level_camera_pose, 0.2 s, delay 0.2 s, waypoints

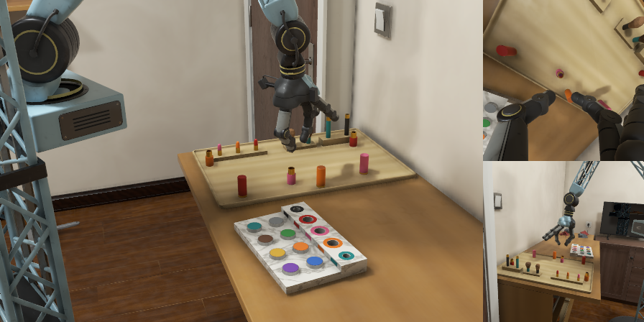R 121 551 1364, 7 99 13, 65 -15 74, 28, tips 0 -27 176, 30 125 157, 0 25 179, -30 125 157. Camera 690, -2 41 91, 100 4 0
R530638591507599513565485574028t500500500i500500500m500500500r500500500

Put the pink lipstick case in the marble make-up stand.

R528637593504600507555492583028i500501500r500502499
